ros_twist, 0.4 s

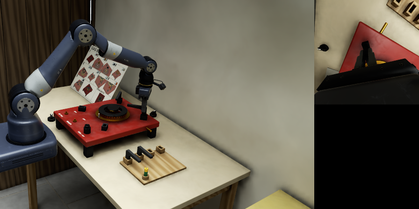R 585 -135 145, 0 0 -100, -72 -70 0, 12. Base. Camera -394 -1350 870, 60 69 -41, 78 -62 9

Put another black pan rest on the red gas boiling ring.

twist: {linear: {x: 0.000, y: -0.001, z: -0.012}, angular: {x: -0.01, y: 0.01, z: 0.00}}
gripper: {position: 0.000}
cmd_vel: {linear: {x: 0.000, y: 0.000}, angular: {z: 0.000}}
